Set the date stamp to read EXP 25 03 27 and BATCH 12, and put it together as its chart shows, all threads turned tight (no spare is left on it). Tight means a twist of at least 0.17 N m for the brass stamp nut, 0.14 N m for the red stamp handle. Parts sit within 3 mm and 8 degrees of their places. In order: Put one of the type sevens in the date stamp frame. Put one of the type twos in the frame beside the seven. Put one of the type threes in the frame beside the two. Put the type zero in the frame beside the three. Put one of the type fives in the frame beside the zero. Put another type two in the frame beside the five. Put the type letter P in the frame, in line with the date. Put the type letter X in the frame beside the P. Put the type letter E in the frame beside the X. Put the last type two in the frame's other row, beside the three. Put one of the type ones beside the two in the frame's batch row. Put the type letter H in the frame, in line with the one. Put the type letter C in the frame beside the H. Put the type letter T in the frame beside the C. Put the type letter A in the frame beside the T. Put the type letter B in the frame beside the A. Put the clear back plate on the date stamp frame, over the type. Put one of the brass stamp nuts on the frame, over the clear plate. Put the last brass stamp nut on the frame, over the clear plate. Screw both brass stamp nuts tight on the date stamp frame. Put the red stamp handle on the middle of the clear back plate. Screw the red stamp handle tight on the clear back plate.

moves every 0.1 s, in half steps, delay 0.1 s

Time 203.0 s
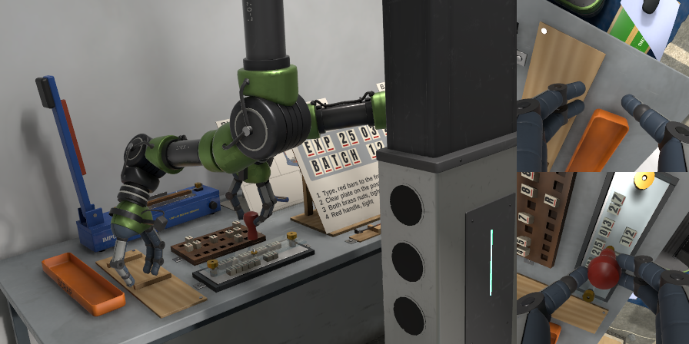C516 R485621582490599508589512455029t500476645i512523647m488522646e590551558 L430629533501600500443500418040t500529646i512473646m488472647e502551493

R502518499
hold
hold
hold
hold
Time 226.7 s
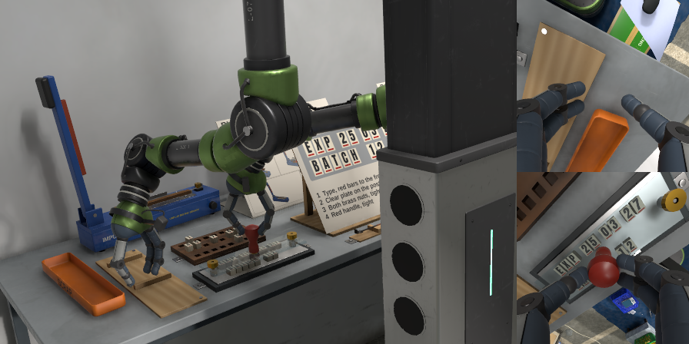C516 R485628582500600499600500499029t500476645i512523646m488522646e583550560 L430629533501600500443500418040t500529646i512473646m488472647e502551493

hold
hold
R500502500500498500500t500510497i500492498m500492498
R500502500500494500500t500504499i500496499m500497499
R500502500500488500500t500499500i500501500m500501500
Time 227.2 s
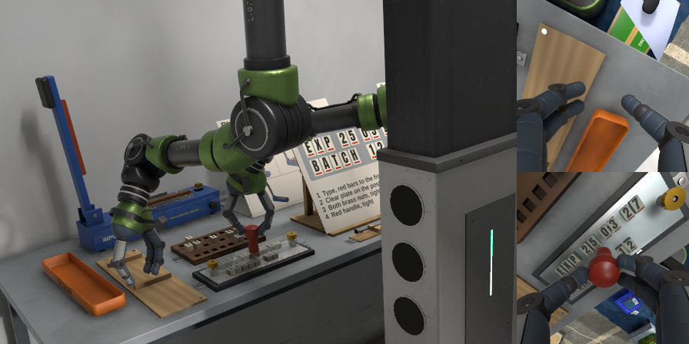C516 R485628582500600500600500498029t500477645i512523646m488522646e583550560 L430629533501600500443500418040t500529646i512473646m488472647e502551493

R503502500500478500500t500498500i500502500m500502500
R503502500500448500500t500497500i500502500m500503500
R502502499500416500500t500496500i500503500m500503500
R503502498500384500500t500495500i500504500m500505500
R500502497500364503500
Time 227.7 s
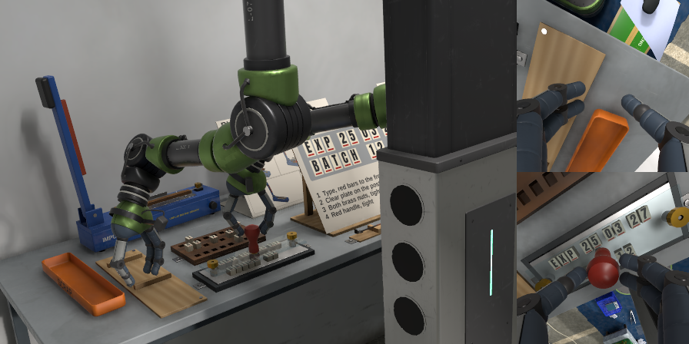C516 R485629582501600500596499526037t500472645i512527646m488526646e581550561 L430629533501600500443500418040t500529646i512473646m488472647e502551493

R499500498498350504500
R499500496497344502500
R500498497497342502500
R500498497497342500500
R502498499497342500500
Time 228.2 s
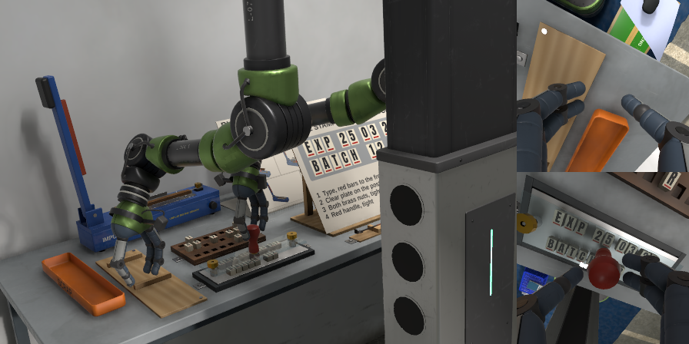C516 R485629581500600501533499595043t500469645i512529646m488530646e569548566 L430629533501600500443500418040t500529646i512473646m488472647e502551493

R503498498499342498500
R506498498499342498500
R506498498500342497500
R506500501500342497500
R504500499500342497500
